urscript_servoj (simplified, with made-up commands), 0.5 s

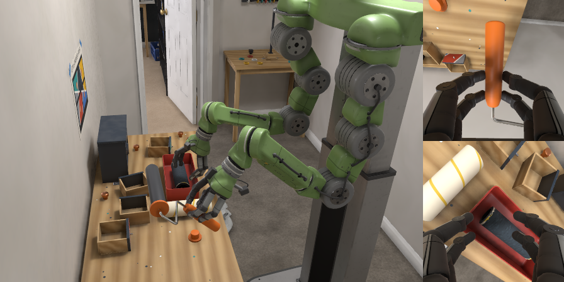R joints 7 -35 41 101 29 -99 77, 437 -245 113, 40 -7 -91, 54 -79 30, 62, tips 18 -39 146, 18 39 147, -18 39 146, -18 -39 147. L joints -5 -7 13 126 142 115 52, 519 160 240, 62 -5 -79, 9 100 0, 21, tips 18 19 146, 18 -18 146, -18 -18 146, -18 19 146. Torso joints 783. Base. Camera 763 1011 938, -28 -83 -48, -95 31 1
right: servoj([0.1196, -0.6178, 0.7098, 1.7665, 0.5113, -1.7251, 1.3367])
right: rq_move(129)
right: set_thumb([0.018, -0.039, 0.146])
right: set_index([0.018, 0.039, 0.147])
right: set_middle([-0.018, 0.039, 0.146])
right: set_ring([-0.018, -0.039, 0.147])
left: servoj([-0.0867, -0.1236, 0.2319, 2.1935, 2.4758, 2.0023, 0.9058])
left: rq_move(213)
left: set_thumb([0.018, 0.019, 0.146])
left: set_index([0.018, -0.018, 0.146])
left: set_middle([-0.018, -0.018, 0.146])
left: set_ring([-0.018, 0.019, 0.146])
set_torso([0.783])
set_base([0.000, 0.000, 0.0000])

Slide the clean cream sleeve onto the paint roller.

right: servoj([-0.3958, -0.7256, 0.5228, 1.8369, -0.1214, -1.1453, 2.3990])
right: set_index([0.018, 0.040, 0.147])
right: set_ring([-0.018, -0.040, 0.147])
left: servoj([-0.0865, -0.1259, 0.2306, 2.1969, 2.4795, 1.9960, 0.9089])
left: rq_move(242)
left: set_thumb([0.018, -0.004, 0.135])
left: set_index([0.019, 0.015, 0.130])
left: set_middle([-0.018, 0.018, 0.125])
left: set_ring([-0.017, -0.018, 0.125])
set_base([0.000, 0.000, -0.0001])
